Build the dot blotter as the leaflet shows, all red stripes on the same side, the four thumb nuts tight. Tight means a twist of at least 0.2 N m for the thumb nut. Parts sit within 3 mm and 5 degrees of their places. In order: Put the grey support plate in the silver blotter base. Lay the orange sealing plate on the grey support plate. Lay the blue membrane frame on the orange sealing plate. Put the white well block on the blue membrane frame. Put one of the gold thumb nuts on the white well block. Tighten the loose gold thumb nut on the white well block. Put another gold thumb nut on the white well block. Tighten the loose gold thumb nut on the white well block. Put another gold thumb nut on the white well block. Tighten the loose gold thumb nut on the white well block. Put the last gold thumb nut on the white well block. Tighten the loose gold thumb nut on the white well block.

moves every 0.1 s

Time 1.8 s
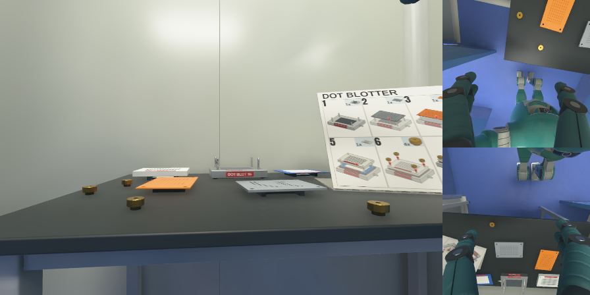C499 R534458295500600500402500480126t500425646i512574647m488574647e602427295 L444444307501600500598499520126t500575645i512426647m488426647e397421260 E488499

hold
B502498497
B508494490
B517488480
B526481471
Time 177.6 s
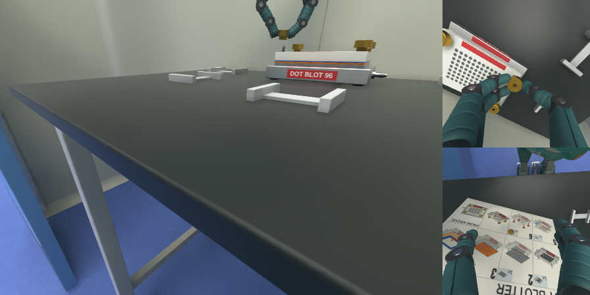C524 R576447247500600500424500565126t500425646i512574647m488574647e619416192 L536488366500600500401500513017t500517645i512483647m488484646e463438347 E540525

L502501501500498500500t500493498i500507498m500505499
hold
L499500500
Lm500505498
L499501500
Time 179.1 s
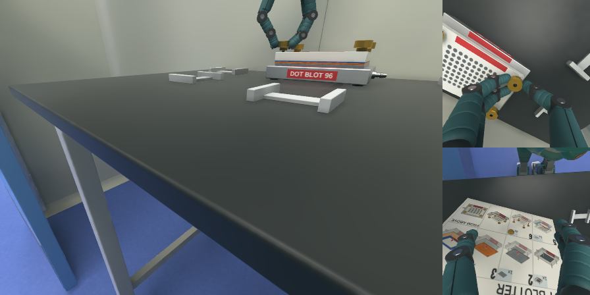C524 R576447246500600500424500565126t500425646i512574647m488574647e619416192 L536493367500600501401500512017t500517645i512483647m488485646e463440347 E540525

hold
L500502501500512500500t500490497i500509497m500506498
L500502501500525500500t500489496
L501501501500539500500
L501501501500550500500i500510497e500500500
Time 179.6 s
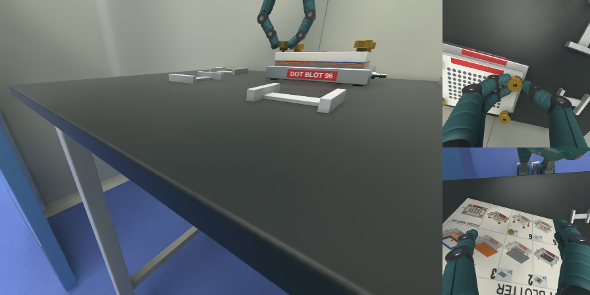C524 R576447247500600500424500565126t500425646i512574647m488574647e619416192 L536493367501600500415501552016t500517645i512483647m488485646e463441347 E540525

L501501501500556501500
L501501501500557501500
L501502500500557500500
L501501500500556500500
L501501500501556500500
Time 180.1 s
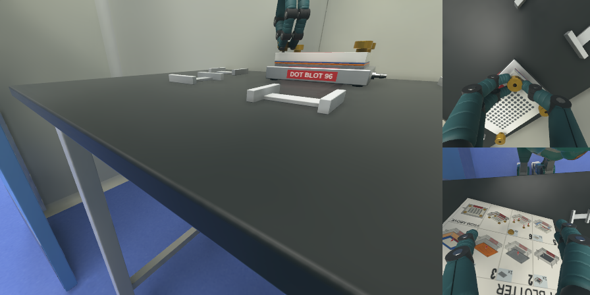C524 R576447247500600500424500565126t500425646i512574647m488574647e619416192 L537493367501600499503501600016t500517645i512483647m488485646e464443348 E540525

L501502500501556500500
L501501500500556500500e501501500
L501501499500556501500
L500501499501556500500
L500501499500556500500
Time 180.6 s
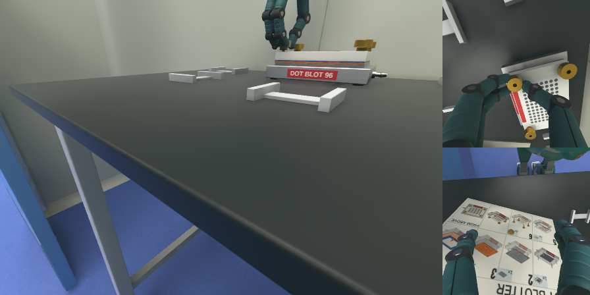C524 R576447246500600500424500565126t500425646i512574647m488574647e619416192 L537492366501600500588500547016t500517645i512483647m488485646e465444348 E540525

L500501499500556500500
L500501500500556500500
L499501500500557500500e498500500
L499501500500557500500
L499501500500556500500
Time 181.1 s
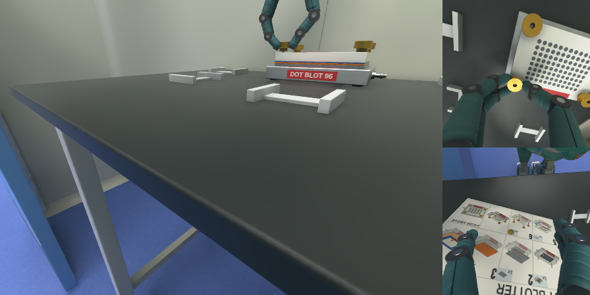C524 R576447246500600500424500565126t500425646i512574647m488574647e619416192 L537493365500600500585500447016t500517645i512483647m488485646e465445348 E540525

L499501500500556500500
L499501501500556500500
L499501501500556500500
L499501501500556500500e498500500
L499501501500557500500
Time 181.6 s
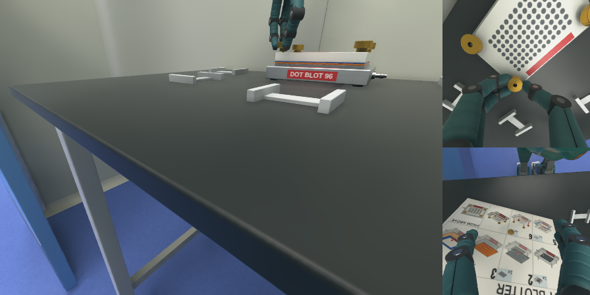C524 R576447246500600500424500565126t500425646i512574647m488574647e619416192 L536493366500600500497500400016t500517645i512483647m488485646e464447349 E540525

L499501502500556500500
L499501502500557500500
L500501502500557501500
L500501502500553501500t500492497i500508497m500504499
L500501501500540500500t500497499i500503499m500501500
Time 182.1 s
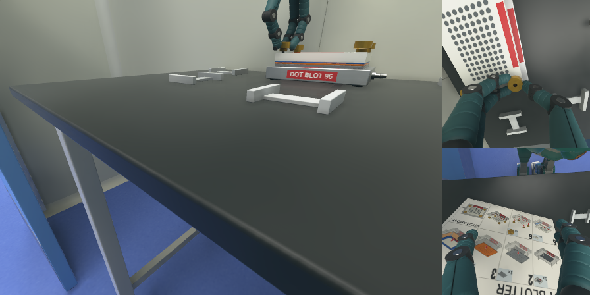C524 R577447246500600500424500565126t500425646i512574647m488574647e619416192 L536493366500600500414500449016t500517645i512483647m488485646e464449349 E540525

L500501501500524500500t500501500i500499500m500499500e500499500
L500501500500500500500t500502500i500498500m500498500
L500501500500480500500t500503500i500497500m500496500
L500501499500462500500t500504500i500496500m500496500
L500500499500450500500
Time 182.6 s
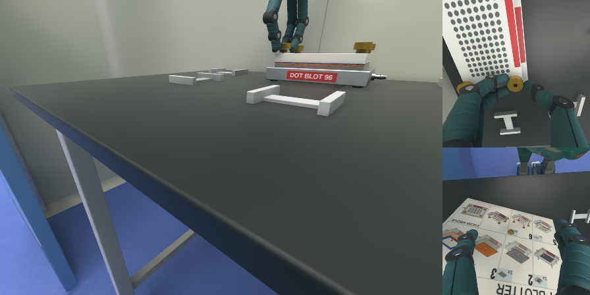C525 R574449246500600500424500565126t500425646i512574647m488574647e616418191 L533496365500600500431500427024t500521645i512479647m488481646e461451348 E540525

L501499498500445499500i500498500m500497500e500494499
L501499498500443499500
L501499499500444500500
L501500499500444500500
L501500499500444500500m500499500
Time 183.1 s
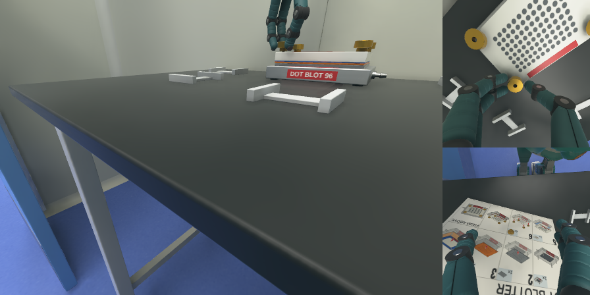C524 R576447247500600500424500565126t500425646i512574647m488574647e619416192 L536493365500600500519500402027t500522646i512478647m488479646e464447348 E540525

L501500500500444499500
L502500500500443499500e501494499
L501500500500443500500
L501499501500444500500
L501500501500444500500
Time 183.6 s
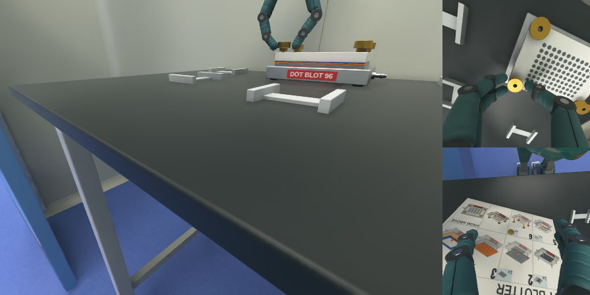C524 R576447247500600500424500565126t500425646i512574647m488574647e619416192 L537493366500600500597500477028t500522646i512478647m488478646e464445348 E540525

L501500501500443499500
L501500501500443499500
L500500502500444500500
L500500502500444500500e501495499
L500500501500444500500
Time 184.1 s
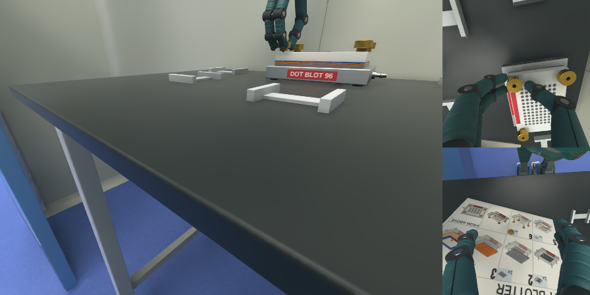C524 R577447247500600500424500565126t500425646i512574647m488574647e619416192 L537493366500600500568500574028t500522646i512478647m488478646e465444348 E540525

L500500501500444499500
L500500501500444499500
L499500501499443500500
L498500501499443500500e499495499
L498500501500444500500
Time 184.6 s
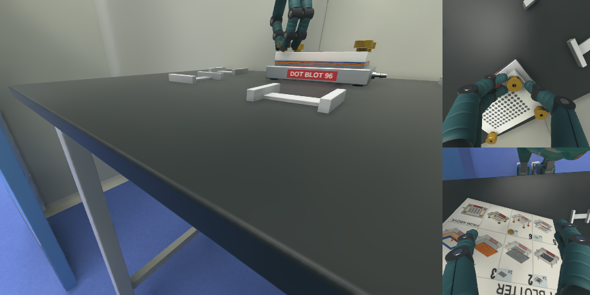C524 R576447247500600500424500565126t500425646i512574647m488574647e619416192 L537493367501600500470500595028t500522646i512478647m488478646e464443348 E540525

L499500500500444500500
L499500499500444500500t500496500i500505500m500504500
L499500499500444500500t500495500i500506500
L499500499500446499500t500495500m500504500e498495499
L499500500500460499500t500495500i500500499m500504500
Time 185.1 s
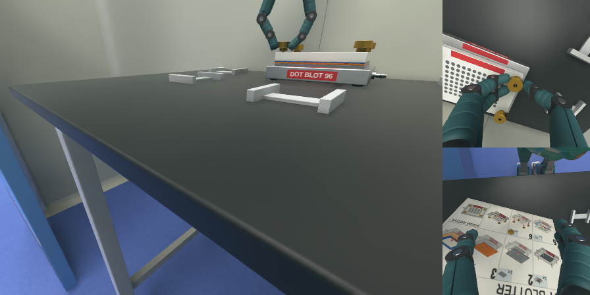C524 R576447247500600500424500565126t500425646i512574647m488574647e619416192 L536493367501600500406501533020t500519646i512482647m488481646e463441347 E540525

L499499500500474500500t500499500m500504500
L500500500500487500500t500498499i500503499m500501500
Lt500494498i500508499m500502499
Lt500492497i500509498m500504498
hold
L500500500500502500500t500492497
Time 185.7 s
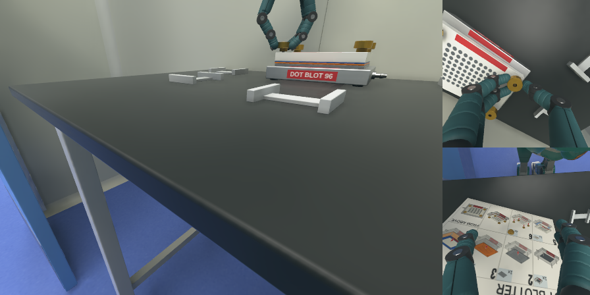C524 R576447247500600500424500565126t500425646i512574647m488574647e619416192 L536493367501600501400501510017t500517646i512483647m488485646e463440347 E540525

L500500500500512500500
L501500500500524500500t500491497i500508498
L501500501500539501500
L501500501500550501500
L501500500500555500500i500509497m500504499e501500500
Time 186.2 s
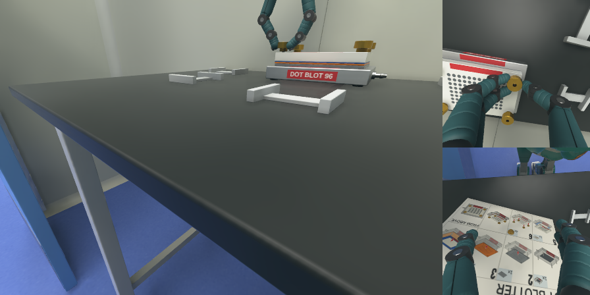C524 R576447247500600500424500565126t500425646i512574647m488574647e619416192 L536493367501600500414500551016t500517645i512482647m488485645e464442347 E540525

L502500500500557500500t500490496i500510497
L501500500500556500500t500489496i500511497m500505499
L501500499500556500500
L501500499501556500500
L501500499501557500500i500511496m500505498
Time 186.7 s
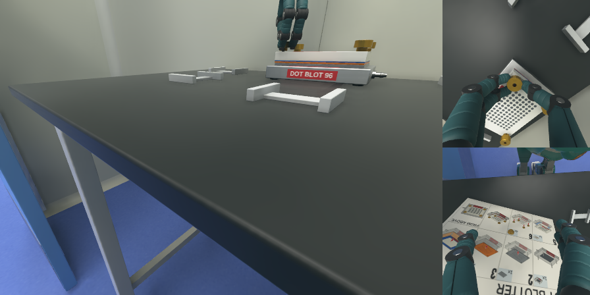C524 R576447247500600500424500565126t500425646i512574647m488574647e619416192 L537493367501600500511500599016t500516645i512482647m488485646e464443348 E540525

L500500499500557501500
L500500499500556501500e501501500
L500500499501557500500
L499500499501557500500
L499500499500556500500
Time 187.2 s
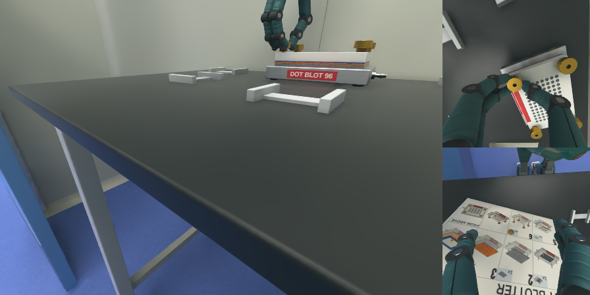C524 R576447247500600500424500565126t500425646i512574647m488574647e619416192 L537493366500600500592500538016t500516646i512483647m488485646e465445348 E540525

L499500500500556500500e499499500
L499500500500556500500
L499500500500556500500
L499500501500557500500
L499500501500556500500
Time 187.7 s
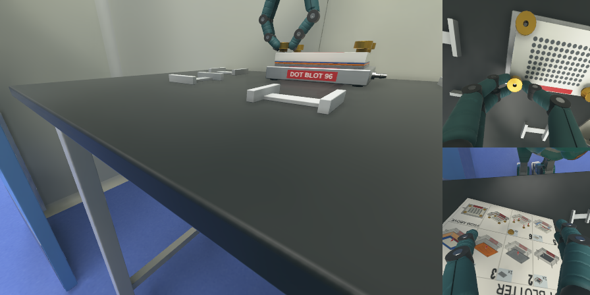C524 R576447246500600500424500565126t500425646i512574647m488574647e619416192 L537493365500600500585500448016t500516646i512483647m488485646e464446348 E540525

L499500501501556500500
L499500501501556500500
L499500501500556500500
L499500502500556501500e500500500
L499500502500556501500
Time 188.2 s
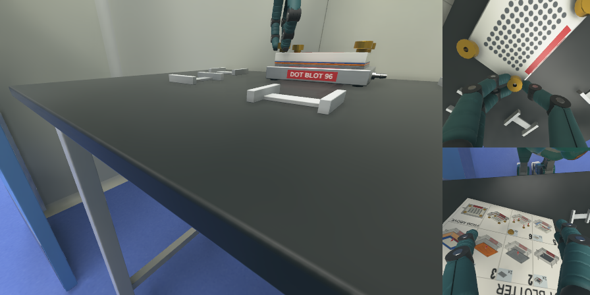C524 R576447246500600500424500565126t500425646i512574647m488574647e619416192 L536493365500600500487500401016t500517646i512483647m488486645e464448349 E540525

L500500502500556500500
L500500502500557500500
L500500502500554500500t500492497i500508498m500503500
L501500501500541500500t500497499i500503499m500501500
L501500501500524500500t500501500i500499500m500499500
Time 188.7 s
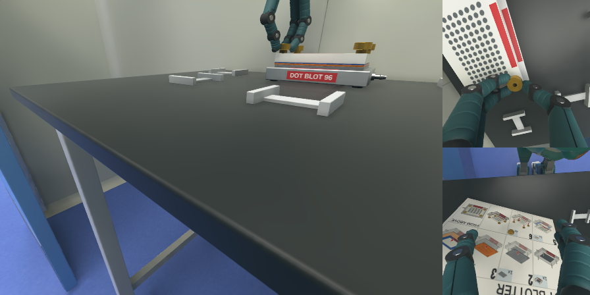C525 R574449246500600500424500565126t500425646i512574647m488574647e616418191 L533496366501600500411501454016t500517646i512482647m488486646e461451348 E540525

L500500500500501500500t500502500i500498500m500498500e500496499
L500500500500480500500t500503500i500497500m500496500
L500499499500461500500t500504500i500496500m500495500
L500499499500450500500i500496500m500497500
L501501498500445500500i500498500m500498500
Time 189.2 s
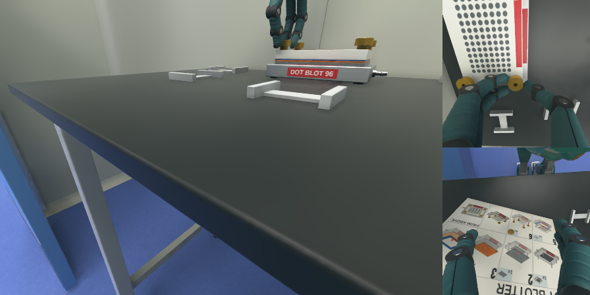C524 R576446247500600500424500565126t500425646i512574647m488574647e619416193 L536492366500600500439501421025t500522646i512478647m488481646e464447349 E540525

L501501498500444500500m500498501
L501500499500443499500i500501500e499495499
L501500499500444499500m500498501
L501499499500444500500
L501501500500444500500m500499500
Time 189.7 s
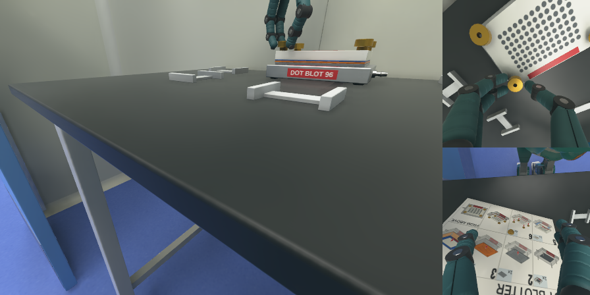C524 R576447247500600500424500565126t500425646i512574647m488574647e619416193 L536493365500600500539500408027t500523646i512478647m488479647e464446348 E540525

L502500500500444499500
L501500500500444499500
L501500501500443500500e501495499
L501500501500443500500
L502499501500444499500
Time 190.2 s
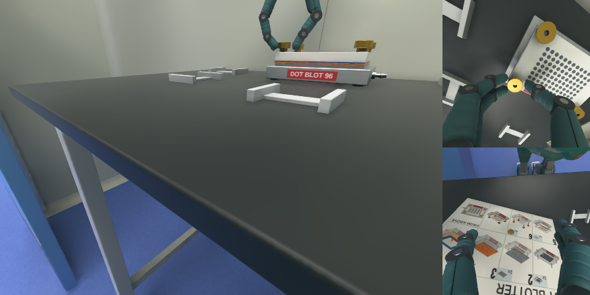C524 R576447246500600500424500565126t500425646i512574647m488574647e619416192 L537493366500600500599500488027t500523646i512478647m488479647e465445348 E540525

L501500501500444500500
L500500502500443500500
L500500501500444500500e499497499
L499500501500444499500
L499500501500444499500
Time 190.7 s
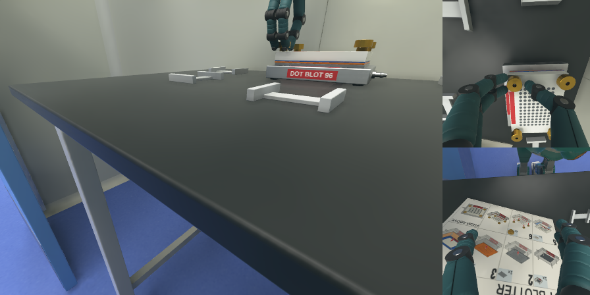C524 R577447247500600500424500565126t500425646i512574647m488574647e619416192 L537493366501600500560500580027t500523646i512478647m488479647e465444348 E540525

L500500501500444500500e500496499
L500500501499444500500
L499500501500444500500
L498500501500444500500
L498500500500444499500e498494499
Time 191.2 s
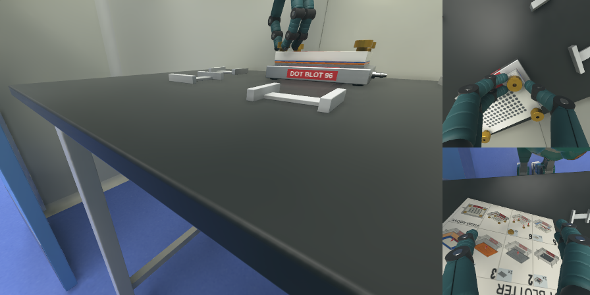C524 R576447247500600500424500565126t500425646i512574647m488574647e619416192 L537493367501600500460500592027t500523646i512478647m488479647e464442348 E540525

L499500500500444499500t500495500i500505500m500505500
L499500500500444500500t500494500i500506500
L499500500500446500500t500494500i500506500m500505500
L499500499500459500500t500498499i500502499m500501499
L499500500500474500500t500495498i500504498m500503499
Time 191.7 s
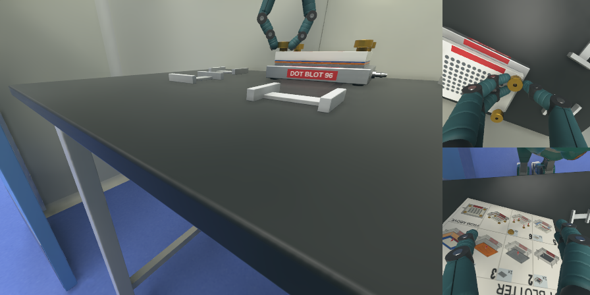C524 R576447247500600500424500565126t500425646i512574647m488574647e619416192 L536493367500600501402500521018t500518646i512482647m488483647e463440347 E540525

L500500500500488500500t500492496i500506497m500505498
L500500501500496500500t500494498i500505498m500504499
Lt500493498i500506498m500504499
Lt500493498
L500499501500502499500t500492497i500508498m500505499
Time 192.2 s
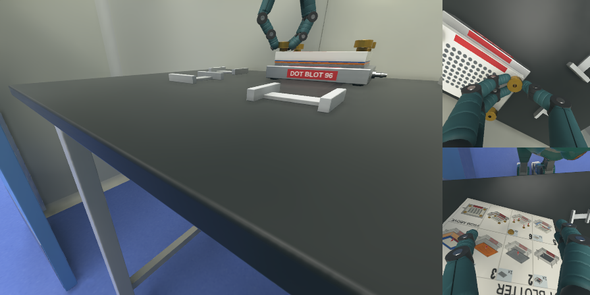C524 R576447247500600500424500565126t500425646i512574647m488574647e619416192 L536493367500600500400500510016t500516645i512483646m488485646e463440347 E540525

L500499501500512500500t500491496i500508497m500506498
L501500501500524500500
L501500501500539500500t500490496i500510497m500507498e502499500
L501499501500551500500m500506498
L502499501500556500500
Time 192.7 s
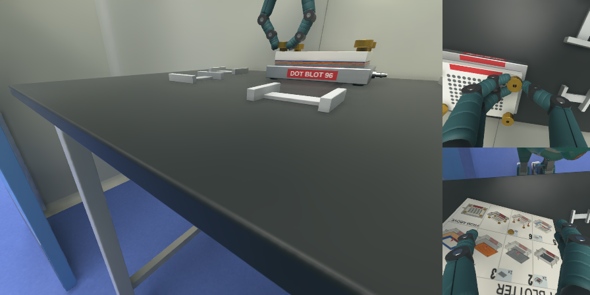C524 R577447247500600500424500565126t500425646i512574647m488574647e619416192 L536493367501600500420501560015t500516645i512483647m488485646e463441347 E540525

L502500501500556500500
L502500500500556500500
L502500500501556500500
L502499499501557500500e501500500
L501499499500557500500
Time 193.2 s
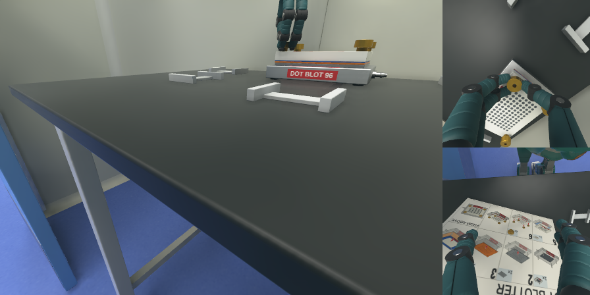C524 R576447247500600500424500565126t500425646i512574647m488574647e619416192 L537493367501600500512500599015t500516645i512483647m488485646e464443348 E540525

L501500499500557500500
L501500499500556500500
L501499499501557501500
L500499499501556500500
L500500499500557500500t500492497i500509497e499501500
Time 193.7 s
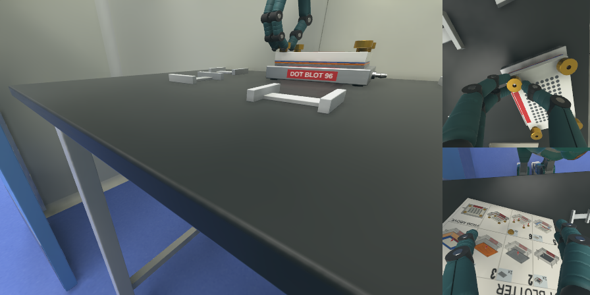C524 R577447247500600500424500565126t500425646i512574647m488574647e619416192 L537493366500600500592500538015t500516645i512483647m488485646e465445348 E540525

L499500499500556500500t500491496i500510496m500507497
L499499499500557500500t500492497i500509497m500506498
L499499499500556500500t500491497i500510497m500507498
L499499500500556500500
L499499500500556500500i500509497e499500500
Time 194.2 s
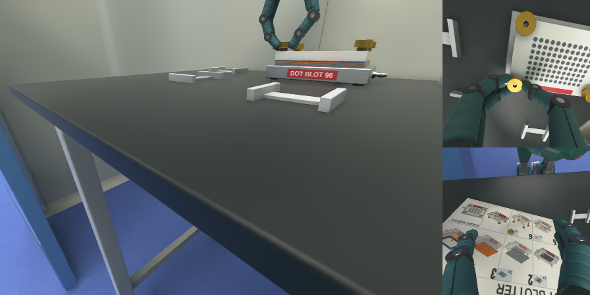C524 R576447247500600500424500565126t500425646i512574647m488574647e619416192 L537493365500600500579500439015t500516645i512483647m488486646e464446348 E540525

L499500500501556500500t500491497i500508497m500505498
L499500500501556500500t500490496m500506497
L498500501500557501500t500493497i500506498m500504498
L499500501500557501500t500492497i500507497
L499500501500556501500t500490496i500508497m500505498e500500500
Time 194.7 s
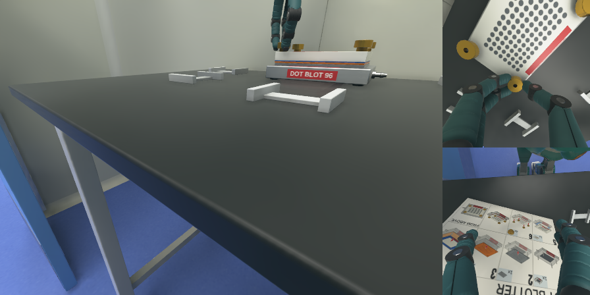C524 R577447247500600500424500565126t500425646i512574647m488574647e619416192 L536493366500600500486500401015t500517645i512484647m488486646e464448349 E540525

L499499501500556500500t500489496m500506498
L499499502500557500500i500509497
L499499502500554500500t500492497i500507498m500504498
L500499502500541500500t500497499i500502499m500501499
L500499501500523500500t500501500i500499500m500499500
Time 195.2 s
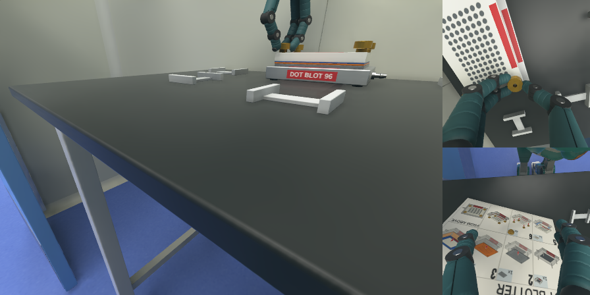C524 R577447246500600500424500565126t500425646i512574647m488574647e619416192 L536494366501600500414501449015t500517645i512483647m488486646e464449349 E540525

L500500501500501500500t500502500i500498500m500498500
L500500500500480500500t500503500i500497500m500497500
L500500499500462500500t500504500i500496500m500496500e500494499
L500500499500450500500
L500500499500444500500m500497501
